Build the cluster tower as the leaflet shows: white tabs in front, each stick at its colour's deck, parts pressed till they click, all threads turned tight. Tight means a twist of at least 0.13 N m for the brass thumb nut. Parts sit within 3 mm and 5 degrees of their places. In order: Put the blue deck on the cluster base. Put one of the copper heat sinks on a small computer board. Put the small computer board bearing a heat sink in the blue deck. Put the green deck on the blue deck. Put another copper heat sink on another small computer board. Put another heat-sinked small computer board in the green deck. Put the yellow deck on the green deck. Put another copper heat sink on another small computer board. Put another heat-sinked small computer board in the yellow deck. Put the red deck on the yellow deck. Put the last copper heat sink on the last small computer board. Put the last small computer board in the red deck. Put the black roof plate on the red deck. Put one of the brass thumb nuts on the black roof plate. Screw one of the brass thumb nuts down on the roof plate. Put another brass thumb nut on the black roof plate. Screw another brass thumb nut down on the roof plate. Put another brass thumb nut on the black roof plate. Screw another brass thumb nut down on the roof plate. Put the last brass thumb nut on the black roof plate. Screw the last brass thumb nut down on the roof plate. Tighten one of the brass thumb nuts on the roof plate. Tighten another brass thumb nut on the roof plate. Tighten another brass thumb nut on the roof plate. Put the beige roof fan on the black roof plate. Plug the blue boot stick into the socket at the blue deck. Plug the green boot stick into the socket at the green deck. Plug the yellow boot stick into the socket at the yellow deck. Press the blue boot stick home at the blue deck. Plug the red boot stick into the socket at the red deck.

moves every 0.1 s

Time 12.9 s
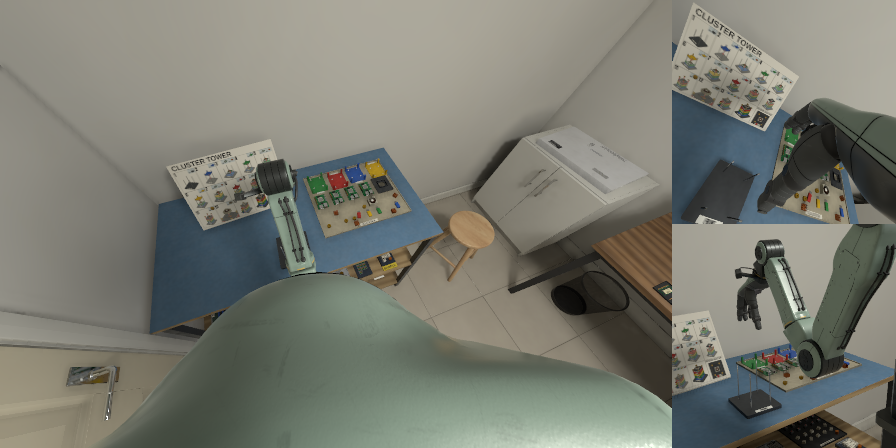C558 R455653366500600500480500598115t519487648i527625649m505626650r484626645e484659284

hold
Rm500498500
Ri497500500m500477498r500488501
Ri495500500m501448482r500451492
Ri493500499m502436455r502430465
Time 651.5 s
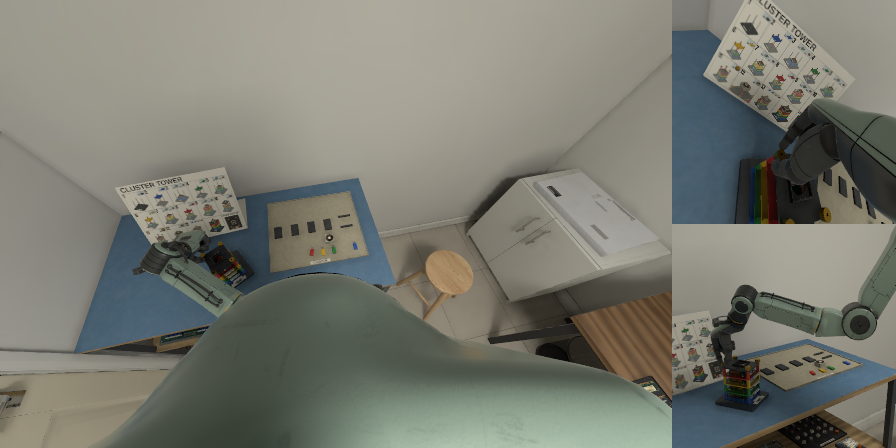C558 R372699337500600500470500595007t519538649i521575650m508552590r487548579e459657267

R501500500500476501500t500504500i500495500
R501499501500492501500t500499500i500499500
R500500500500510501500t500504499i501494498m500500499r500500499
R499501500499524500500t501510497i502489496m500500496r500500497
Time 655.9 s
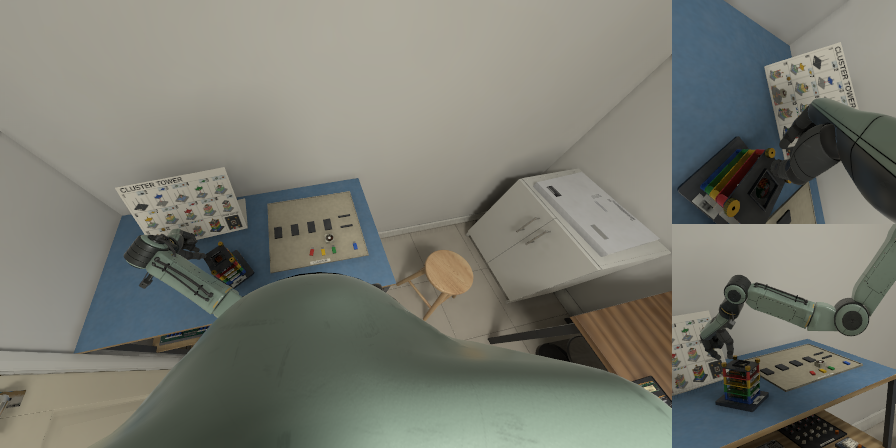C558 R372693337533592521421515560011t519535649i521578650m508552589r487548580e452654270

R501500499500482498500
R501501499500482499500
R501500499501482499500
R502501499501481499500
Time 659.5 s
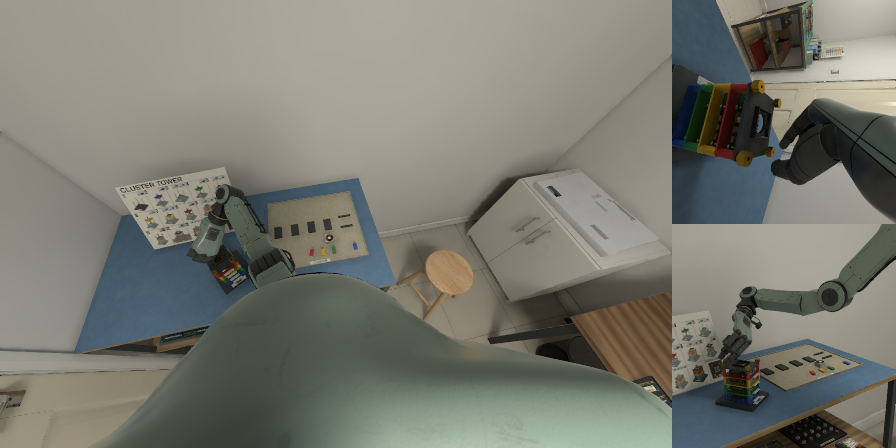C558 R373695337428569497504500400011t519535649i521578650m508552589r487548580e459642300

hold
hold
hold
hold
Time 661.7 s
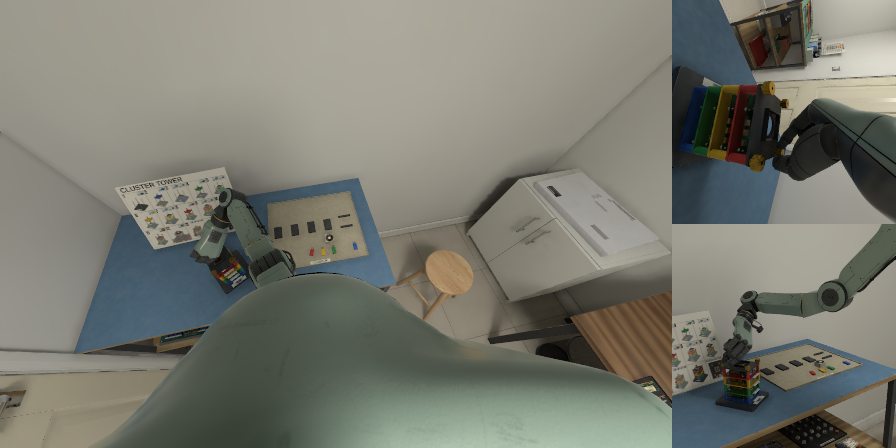C558 R374699337428570500499500400000t521543648i526572650m508552585r487548576e460644298

R500500496500518500500t502529488m500500496r500500497
R499501496500519501500t503529488m500500496r500501497
R498500497500519501500
R498500497501519501500t504530488m500500496r500501497
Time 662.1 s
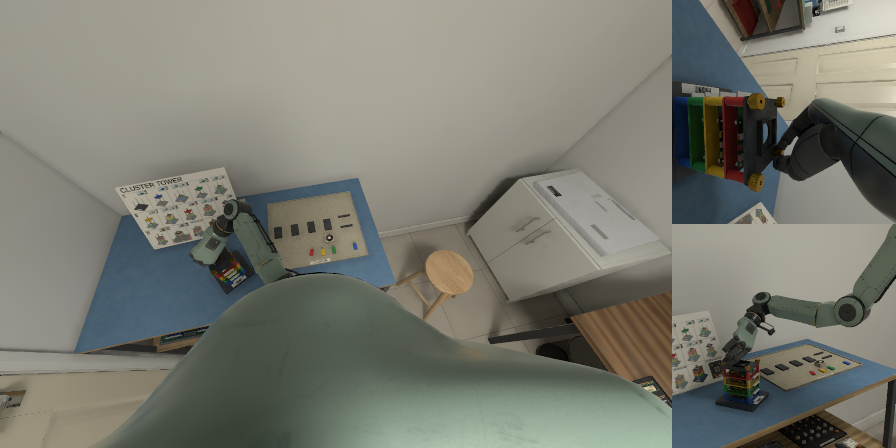C558 R374700337431570520472499404001t519542649i524571650m508553580r487549572e468654286

R498500497501519501500
R498500498501517501500t505528489i502476490m500501497r500501497
R498500500500510500500t506531487i502474488
Rr500501498
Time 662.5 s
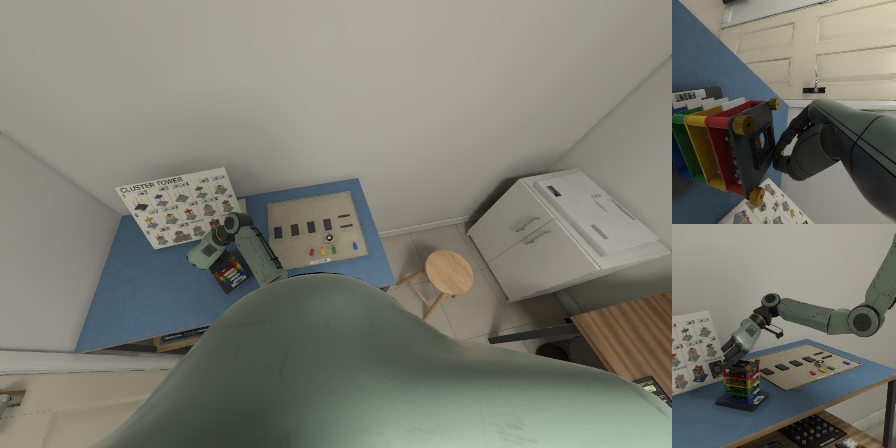C558 R374699337438570535451499413001t520542649i526570650m508553576r487550568e473659277

Rm500501499r499502499
R499501501501500501500t506531487
hold
hold
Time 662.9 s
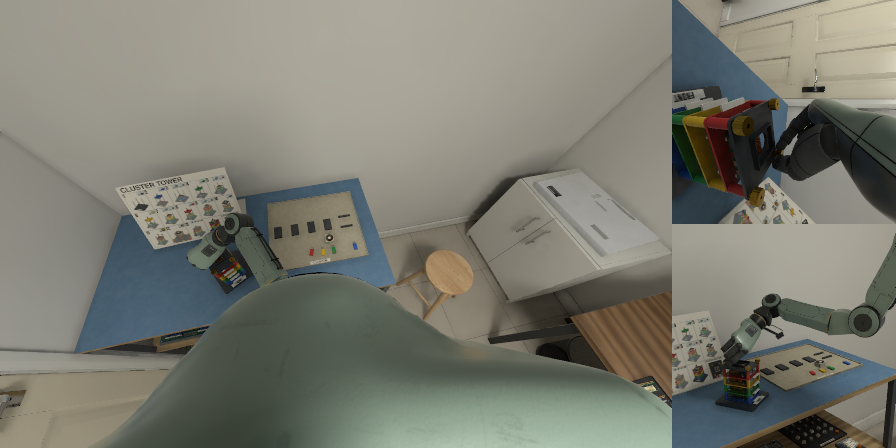C558 R374699336437570535451499413002t520541649i526570650m508554576r486552567e473660277

Rt504524491i500479491
Rt501508498i499493498
Rt500499500i501500500
Ri501500500
Ri501500500
Rt500500499i500501500
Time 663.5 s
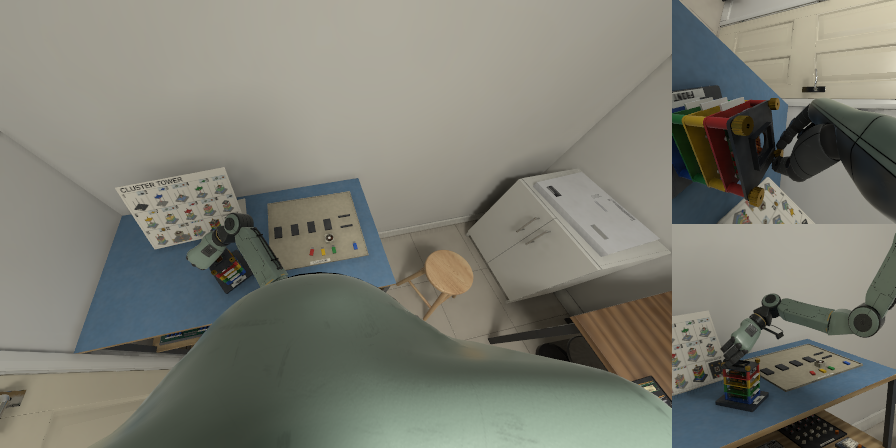C558 R374700336437569535451499413005t520539649i526572650m508554576r486552567e473660277

Rt500498500i500502500
Rt500494500i499506500m500499504r500498503
Ri496507500m500498508r501497507
Rt500497500m500498509r501497508
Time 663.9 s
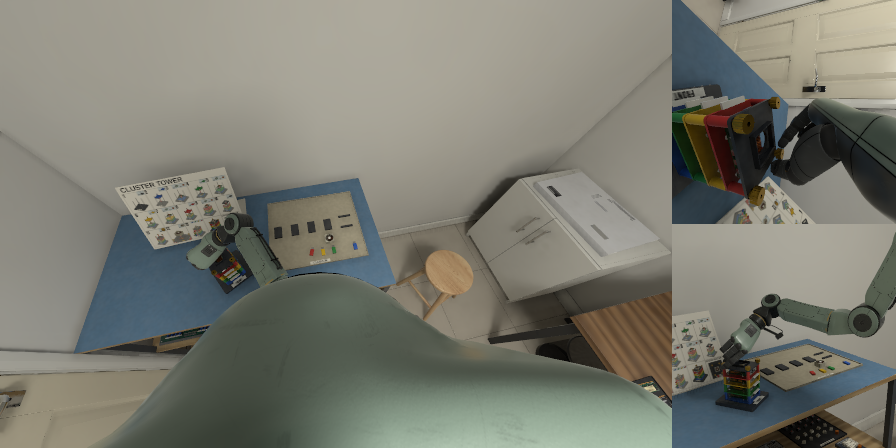C558 R373700337437569535451500413013t520534649i523579650m508553582r486549572e473660277

Ri497501500m500499508r500499507
Rt500501500i498498500m500500506r500500505
Rm500500503
Rm500501502r500500502
hold
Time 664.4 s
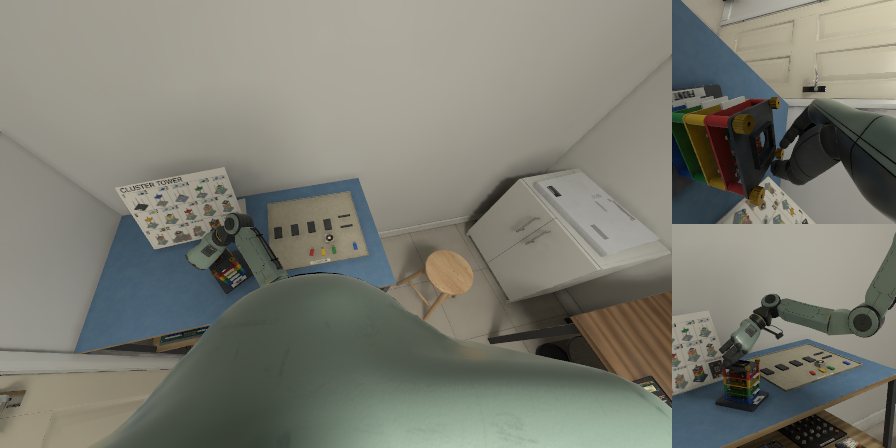C558 R374700337437569535451500413012t520534649i521578650m508552589r486549579e473660277

R501500500500499500500
R501500500500492500500
R501499501500485500500
R501499503500482499500
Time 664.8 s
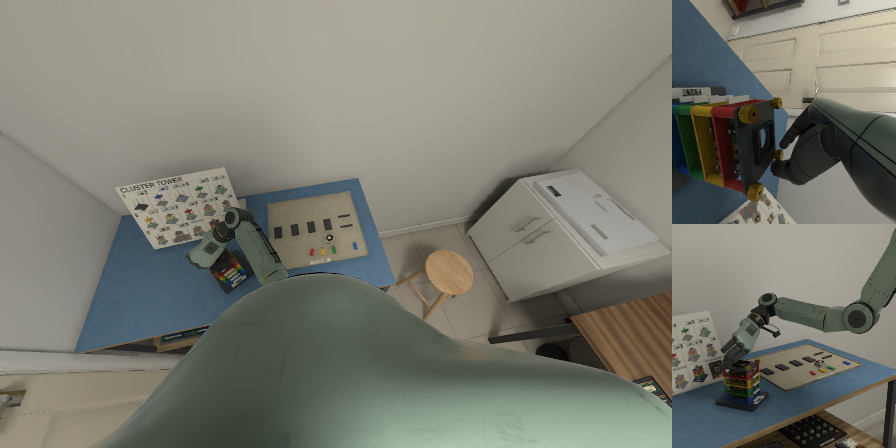C558 R374700336433569526464500407012t520534649i521578650m508553589r486549579e471657281

R501500503500481499500
R501500503500481500500
R501500503500481500500
R500500503500481499500
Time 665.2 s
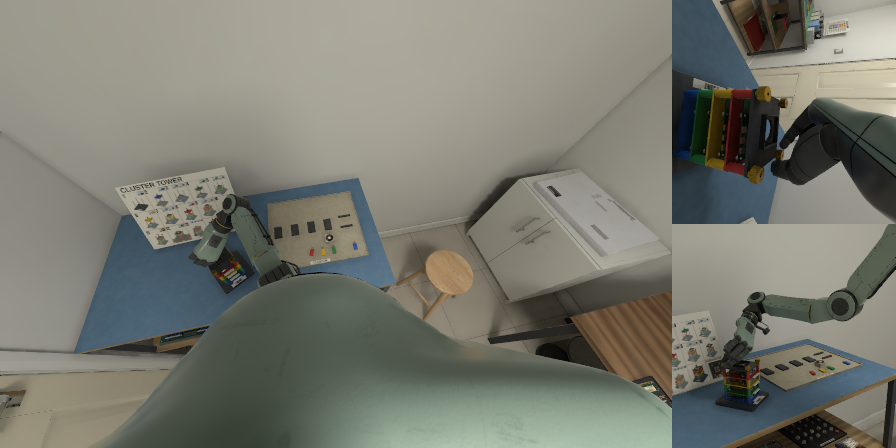C558 R374700337428569506493500400012t520534649i521578650m508553589r486549579e464649293

R500500503500484499500
R500499501500490499500
hold
hold
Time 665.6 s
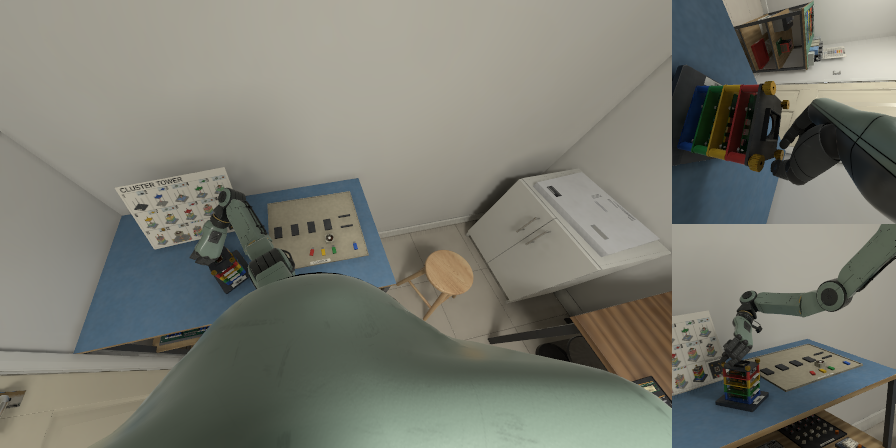C558 R374700337428569497505500400012t520534649i521578650m508553589r486549579e459642300

Rt500502500i500498500
Rt500506500i501495500
Ri501495500
Rt500503500i501495500
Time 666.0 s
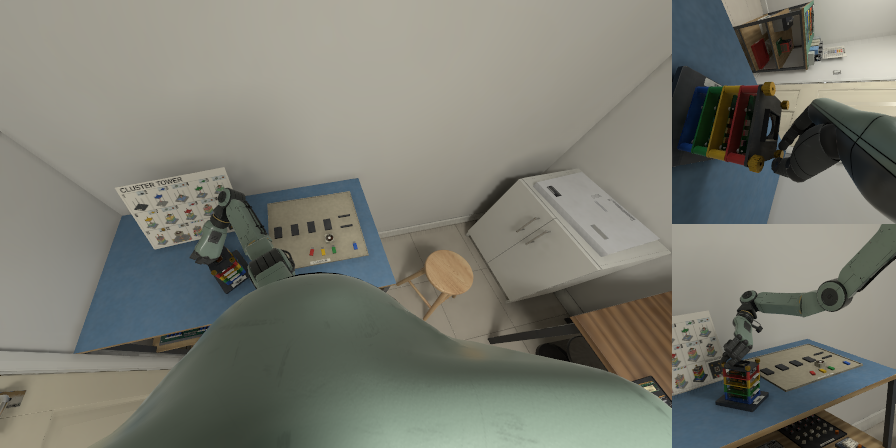C558 R374700337428570497505500400006t520538649i522573650m508553589r486549579e459642300

Rt500500499i500495500
Rt500502500i500499500
Rt501513496i501490496m500500499r500500499
Rt502525492i503480492m500499496r500500496
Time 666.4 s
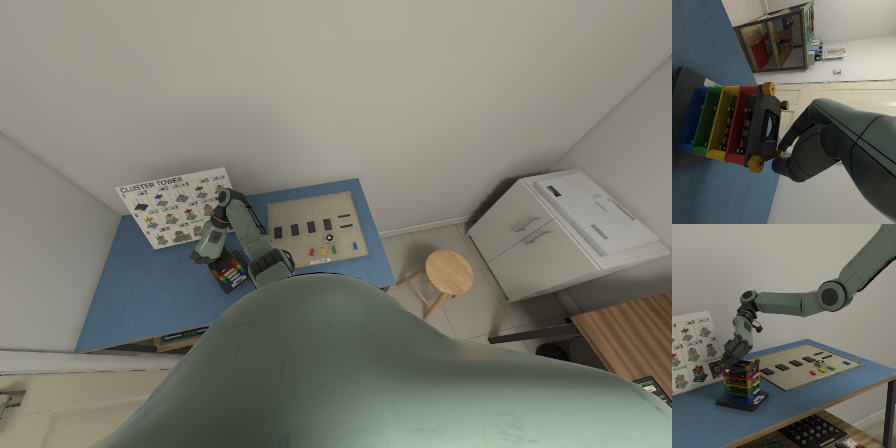C558 R374700337428570497505500400004t520539649i521570650m508553589r486549579e459642300

R500501500500501500500t503533487i505473488
R500500499500507500500t503531488m500500496r500500496
R499500498500514500500i505473488m500500496r500500497
R499500497500517500500m500500496r500500497
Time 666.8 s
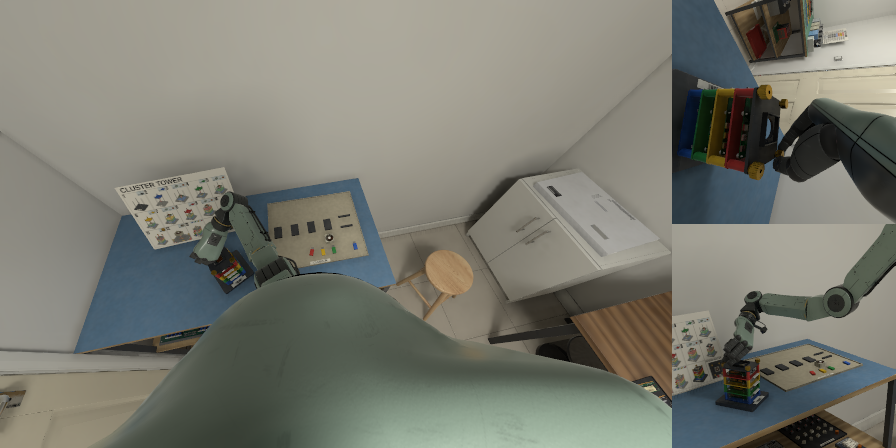C558 R374700337429570506491500400002t518540649i522570650m508552583r486549574e462647296

R499500497500517501500t505530488m500500496r500501497
R499500497500517501500
R499500497500518501500m500500496r500501497
R498500497501518501500
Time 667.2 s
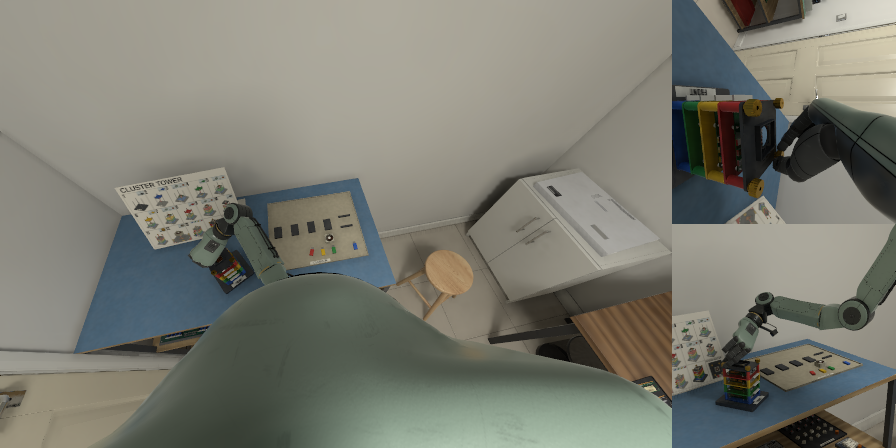C558 R374700336433570524466500406001t519541649i523569649m508553578r486550570e469655284

R498500498501518500500i503475489m500501497r500501497
R497500499501517500500
R497501499501515501500
R499501499500509501500t505530488m500501499r500501499
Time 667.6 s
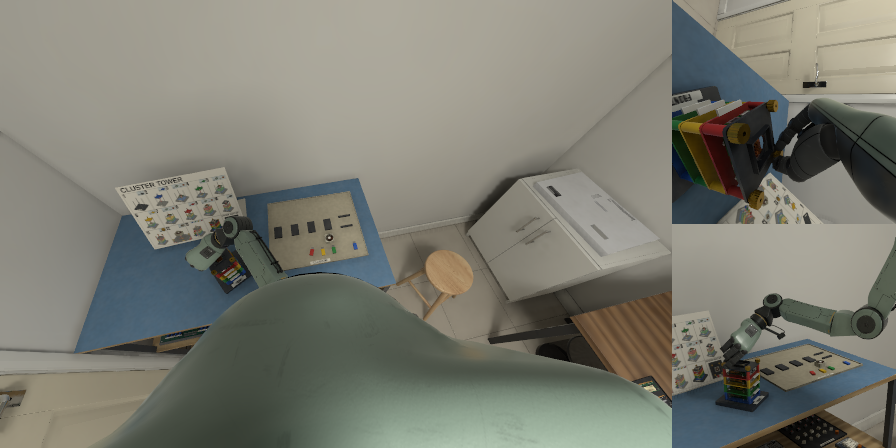C558 R374699336440570539445500417001t519540649i528567649m508554576r486551568e474661275

hold
Rt506531487
R498501501501500500500
R496501502t503521492i498483492
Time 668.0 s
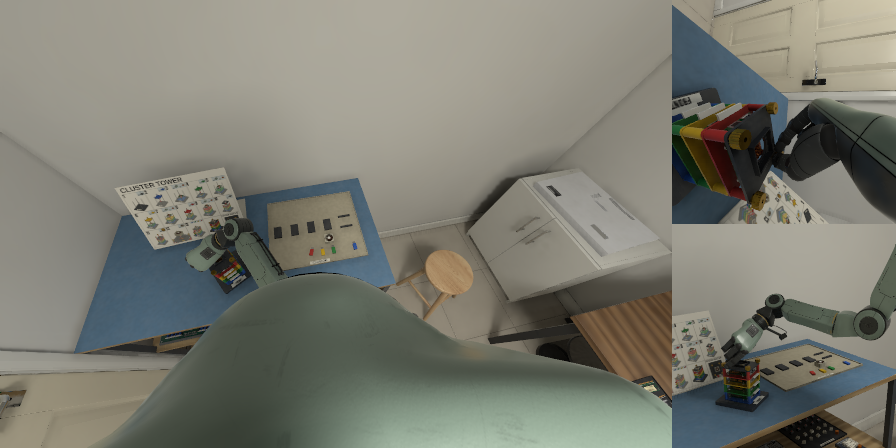C558 R374699336441570540444500417000t523545647i528565648m508554576r486552567e475661273

Rt500506498i499495498
Rt497495502i501501501
Rt497493502i501502500
Rt497494501i501503500
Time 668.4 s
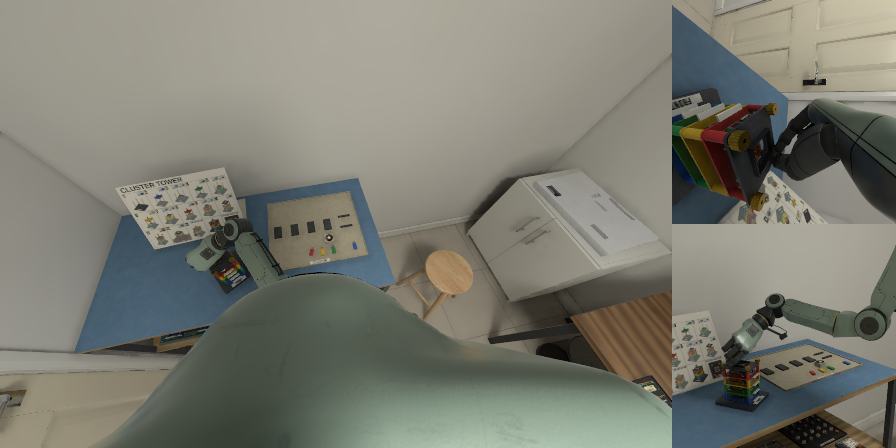C558 R374699336441570540444500417000t524544647i527566648m508554576r486552567e475661273

hold
Rt497493501i501504501
Rt496490501i499508501m500499504r500498504
Rt497491501i497511502m500498508r500497507
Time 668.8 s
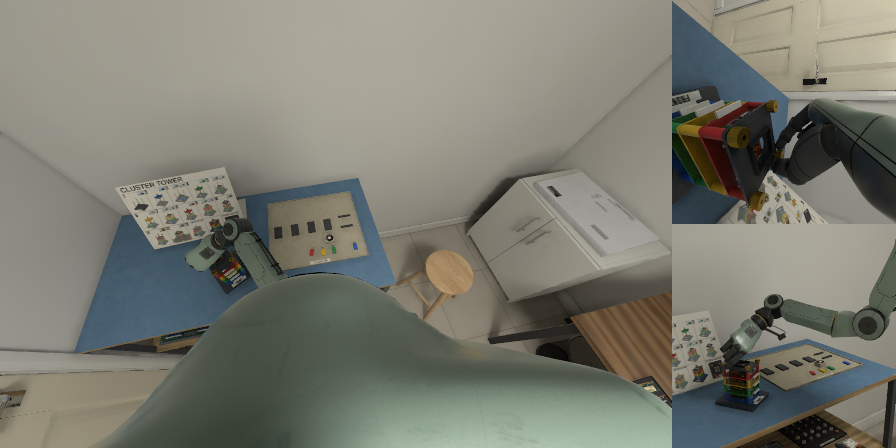C558 R374700336441570540444500417009t520535648i528573649m508553578r486550569e475661273

Rt498494501i494510501m500498509r500497508
R501499500t499500500i494503500m500500508r500499507
Ri496499500m499500506r500500505
hold
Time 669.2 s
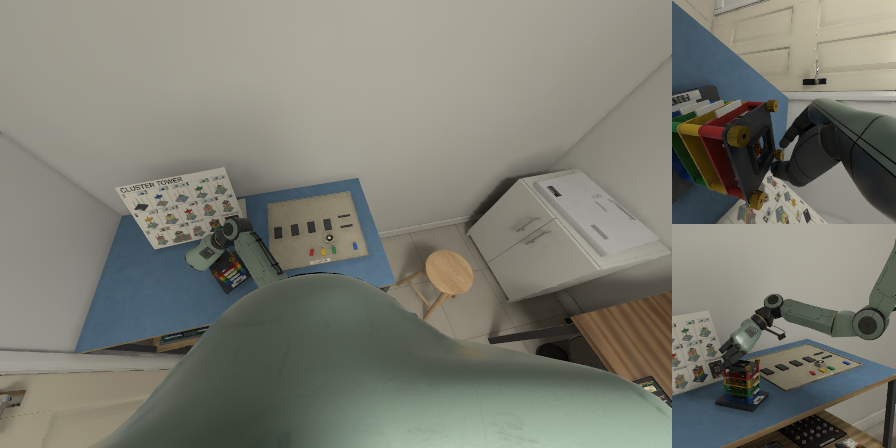C558 R374699336441570540444500417013t519534648i521579650m508552588r486549578e475661273

Rt500501500r500500502
hold
hold
hold
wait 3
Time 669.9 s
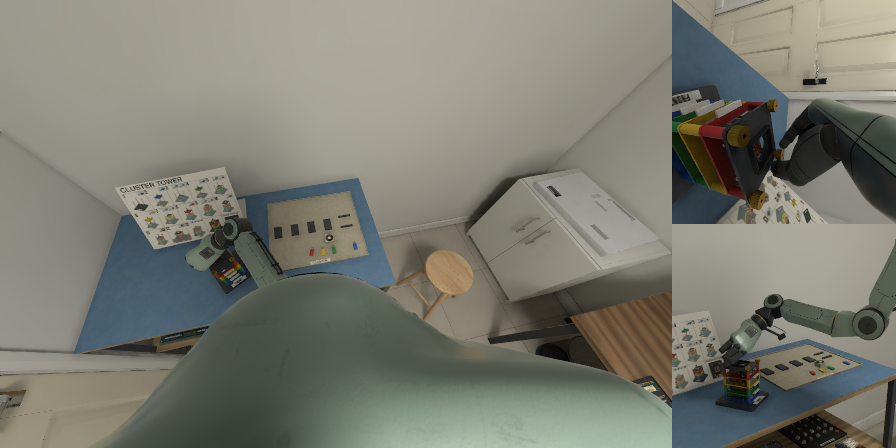C558 R374700336441570540444500417012t519534649i521578650m508552589r486548579e475661273

R500501501500494500500
R500501502500487500500
R500500503500484500500
R500500503500483500500
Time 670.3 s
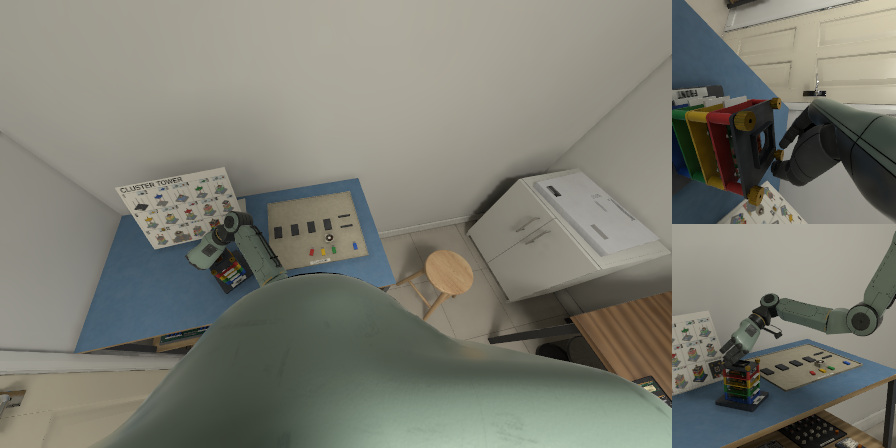C558 R373700336435569531457500409012t519534649i521578650m508552589r486548579e472658279

R501500503500483500500
R501500503500483499500
R501499502499484499500
R500499502499486500500
